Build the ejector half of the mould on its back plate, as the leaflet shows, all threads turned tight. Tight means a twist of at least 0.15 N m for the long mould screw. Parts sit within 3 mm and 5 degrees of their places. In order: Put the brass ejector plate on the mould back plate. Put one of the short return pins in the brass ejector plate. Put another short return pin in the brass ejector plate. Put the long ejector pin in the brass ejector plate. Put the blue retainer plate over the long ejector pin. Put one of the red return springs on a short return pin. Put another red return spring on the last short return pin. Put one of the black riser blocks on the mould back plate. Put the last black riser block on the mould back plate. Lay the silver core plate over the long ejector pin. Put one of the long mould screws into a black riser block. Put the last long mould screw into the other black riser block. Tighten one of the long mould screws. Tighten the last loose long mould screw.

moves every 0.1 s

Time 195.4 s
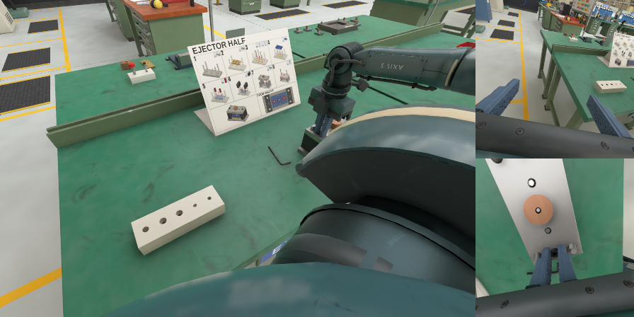C545 R565602379500600499546499411012e605533316 L391560208482532593598500519110e451596141 E454545

R499500501500539500500
R500500501500540500500
R500500501501539500500
R500500501501536500500e501502499
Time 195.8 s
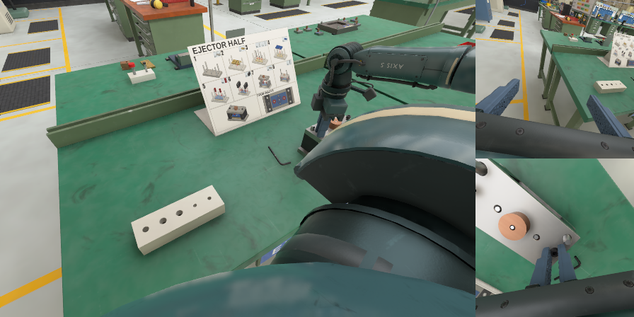C545 R565603379500600500490500401012e605532316 L391560208482532593598500519110e451596141 E454545

R500500501500523500500
R500500501500509500500
hold
hold
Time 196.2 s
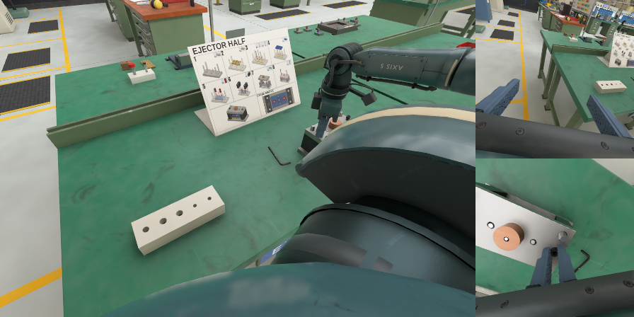C545 R564603379500600500470500405011e605533316 L391560208482532593598500519110e451596141 E454545

R500500501500500500510
R500500501500500500507
hold
hold
